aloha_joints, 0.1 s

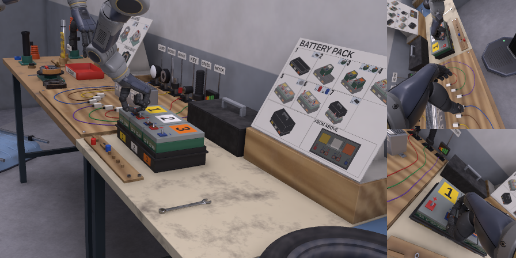R joints 23 81 -129 96 29 -58 110, 483 -86 105, 0 1 -100, 100 -4 0, 0, tips 18 36 105, 19 55 109, 6 45 63, -10 43 56, -22 41 51. L joints 68 68 -79 99 85 -88 -47, 420 270 252, -7 25 -97, -25 93 26, 85, tips 15 3 124, 21 -97 125, 4 -97 125, -12 -98 122, -27 -94 107. Torso joints 683. Base. Camera -91 -1344 534, 50 80 -32, 86 -51 6
[1.187, 1.179, -1.383, 1.729, 1.487, -1.542, -0.821, 0.88, 0.015, 0.003, 0.124, 0.021, -0.097, 0.125, 0.004, -0.097, 0.125, -0.012, -0.098, 0.122, -0.027, -0.094, 0.107, 0.403, 1.410, -2.249, 1.671, 0.499, -1.006, 1.928, 0.00, 0.018, 0.036, 0.105, 0.019, 0.055, 0.109, 0.006, 0.045, 0.063, -0.010, 0.043, 0.056, -0.022, 0.041, 0.051, 0.683, 0.000, 0.000, 0.000]

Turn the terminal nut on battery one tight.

[1.189, 1.176, -1.386, 1.729, 1.483, -1.539, -0.824, 0.89, 0.015, 0.003, 0.124, 0.021, -0.097, 0.125, 0.004, -0.097, 0.125, -0.012, -0.098, 0.122, -0.028, -0.097, 0.106, 0.303, 1.301, -2.113, 1.581, 0.624, -1.339, 2.129, 0.00, 0.019, 0.041, 0.104, 0.020, 0.047, 0.104, 0.006, 0.045, 0.063, -0.010, 0.043, 0.055, -0.021, 0.041, 0.052, 0.685, 0.000, 0.000, 0.000]
